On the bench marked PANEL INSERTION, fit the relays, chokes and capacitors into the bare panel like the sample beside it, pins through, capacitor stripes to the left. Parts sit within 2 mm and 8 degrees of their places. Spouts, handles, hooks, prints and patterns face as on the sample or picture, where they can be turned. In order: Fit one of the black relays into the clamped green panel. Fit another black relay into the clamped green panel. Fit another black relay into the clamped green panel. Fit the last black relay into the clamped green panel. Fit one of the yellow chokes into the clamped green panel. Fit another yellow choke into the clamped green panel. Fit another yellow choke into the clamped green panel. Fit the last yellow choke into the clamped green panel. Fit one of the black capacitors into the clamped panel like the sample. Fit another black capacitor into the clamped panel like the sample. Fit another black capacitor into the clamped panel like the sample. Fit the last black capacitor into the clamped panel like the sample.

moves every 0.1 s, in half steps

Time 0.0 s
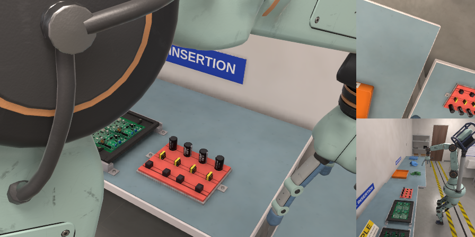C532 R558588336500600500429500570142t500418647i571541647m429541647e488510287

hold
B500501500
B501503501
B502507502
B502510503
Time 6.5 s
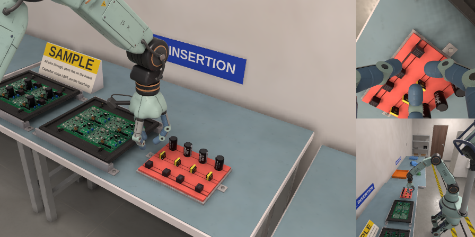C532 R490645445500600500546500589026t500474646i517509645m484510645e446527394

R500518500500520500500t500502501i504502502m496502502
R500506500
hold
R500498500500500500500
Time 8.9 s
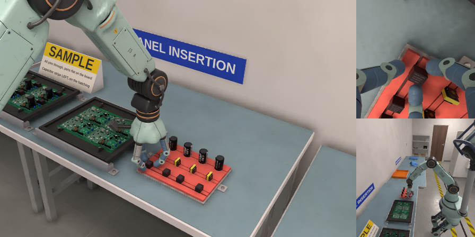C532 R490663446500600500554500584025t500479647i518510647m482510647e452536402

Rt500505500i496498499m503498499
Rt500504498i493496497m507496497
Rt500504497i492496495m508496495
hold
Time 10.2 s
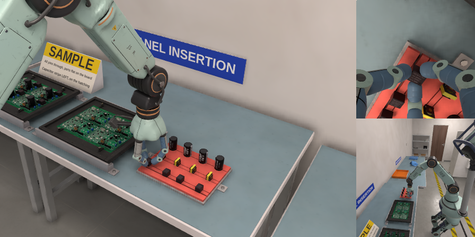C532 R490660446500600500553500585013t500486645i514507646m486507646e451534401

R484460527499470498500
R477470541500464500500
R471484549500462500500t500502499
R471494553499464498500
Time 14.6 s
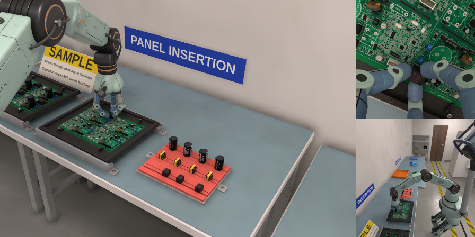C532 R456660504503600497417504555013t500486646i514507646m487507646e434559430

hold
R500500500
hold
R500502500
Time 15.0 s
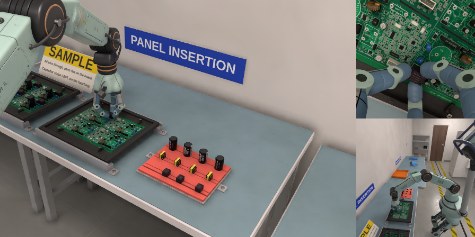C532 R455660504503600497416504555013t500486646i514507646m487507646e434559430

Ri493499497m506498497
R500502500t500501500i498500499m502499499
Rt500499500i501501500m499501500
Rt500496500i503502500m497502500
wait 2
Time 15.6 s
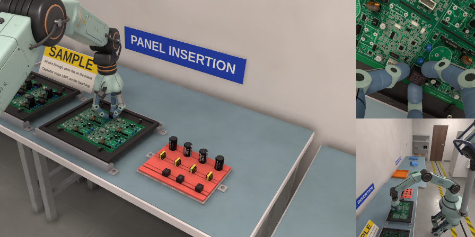C532 R455660504503600497417504555018t500483646i515508646m484508646e434559430

hold
Rt500498500i502501501
Ri502502501
Ri503502501
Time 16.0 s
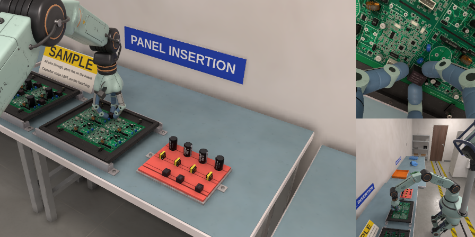C532 R455660504503600497416504555020t500482645i516508646m483509646e434559430

Rt500499501
R500498500t500499501
R502486499
R505472496500502500500t500495501i503502501m497502500
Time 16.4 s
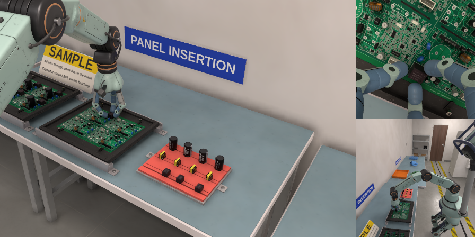C532 R456658504503600497417504555023t500481646i518510646m483509646e434559430

R517468477500516500500i502502500
R531474457502530499500m497502500
R539484445502536499500
R540494441502538499500m499501501
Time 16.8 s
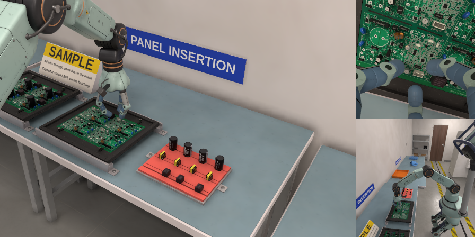C532 R463653494503600498431504572030t500477647i520511646m480511646e436550424

R540498441500538500500
R543498442500536500500
R543500442502536499500
R543500442502536499500
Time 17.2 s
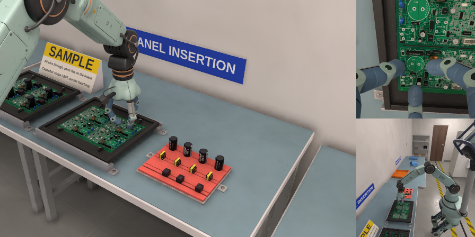C532 R472653481502600498454503589030t500477647i520511646m480511647e440543417

R542500440501538502500
R540500441501536502500
R542500440500536500500
R544500439500538500500
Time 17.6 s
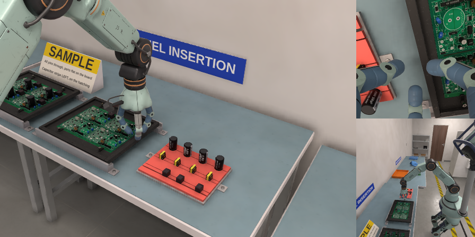C532 R481653468501600499481501598030t500477647i520511646m480511647e445538410

R543500442500538500500
R541500442500536500500
R540500441500536500500
R542498440502536499500
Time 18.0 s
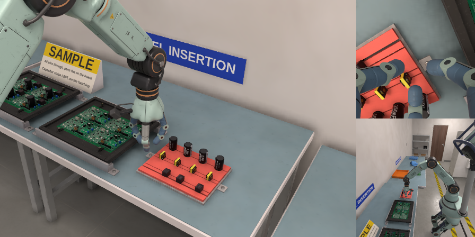C532 R490653455501600499509501600030t500477647i520511646m480511647e448535404

R544500439502536499500
R542502440500536500500
R541506442500536500500
R540512447500538500500
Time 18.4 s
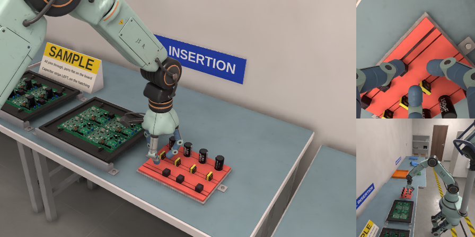C532 R499654442500600500536500593030t500477647i520511646m480511647e452533398

R529518462500538500500
R514522480500534500500
R505514492500522500500
hold
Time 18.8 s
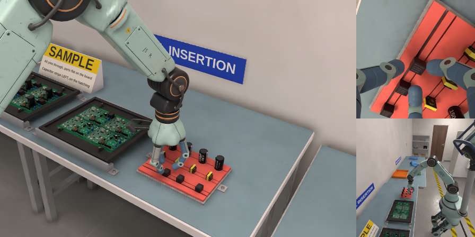C532 R502658438500600500555500584030t500477647i520511646m480511647e456534396

hold
R500512500
R500526500
R500526500
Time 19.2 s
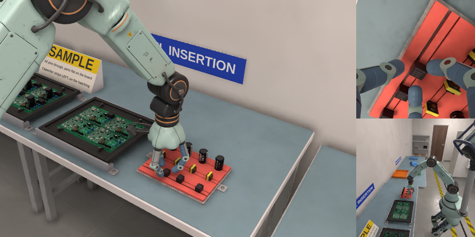C532 R502661438500600500554500584030t500477647i520511646m480511647e457536397

R501518502
R500510500
hold
R500500500
Rt500506500i495498500m506497500
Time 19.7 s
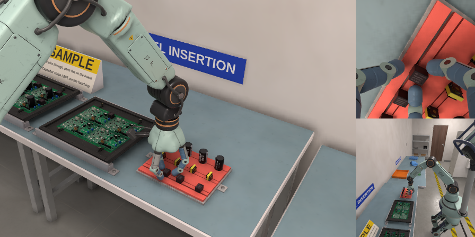C532 R502663438500600500554500584030t500477647i520511646m480511647e458537398

Rt500512500i490494500m511494500
Rt500505500i497498500m504498499
Rt500505498i494496498m507496497
Rt500504497i493496496m508496495
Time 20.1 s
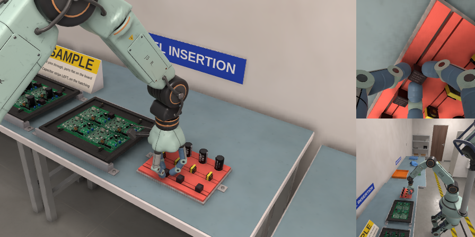C532 R502663438500600500554500584016t500485646i515508647m486508647e458537398

hold
Ri492497497m508496497
hold
hold
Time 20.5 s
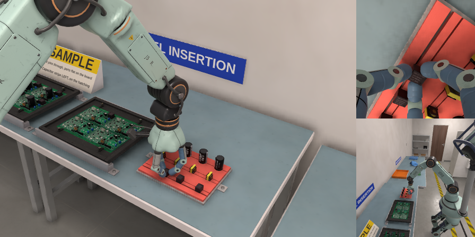C532 R502663438500600500554500584013t500486645i514507646m487507646e458537398

R500486500
R496472501500498500500m508497496
R485460512498486501500
R471458526498470501500
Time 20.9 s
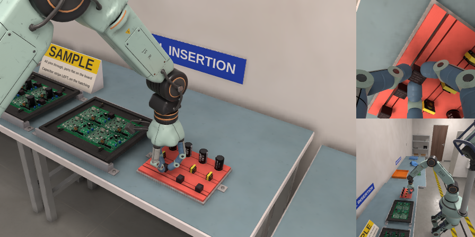C532 R501657439500600500550500586013t500486645i514507646m487506646e455534397

R458470537498464501500
R450486544498462501500
R447496547498462501500
R448498549498464501500
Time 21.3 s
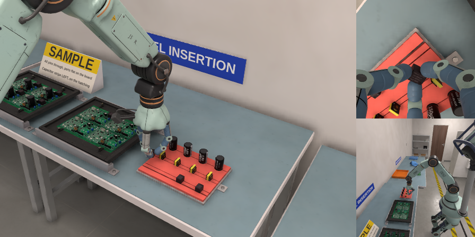C532 R491653448500600498524501597013t500486645i514507646m487506646e449532399

R447500547499464503500
R445500548499462503500
R445500548499462503500
R447500547499464503500
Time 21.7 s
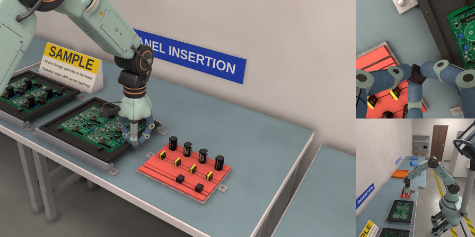C532 R479653458500600497496503600013t500486645i514507646m487506646e444533404

R447502547501464502500
R447500547500462500500
R445500548498462501500
R447500547499464503500
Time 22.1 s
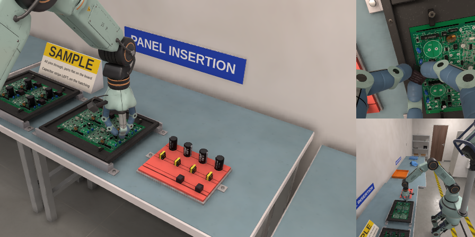C532 R467653469500600496468504595013t500486645i514507646m487506646e439536410

R447500547499464503500
R447500547501462502500
R447502547499462503500
R447504547499462503500
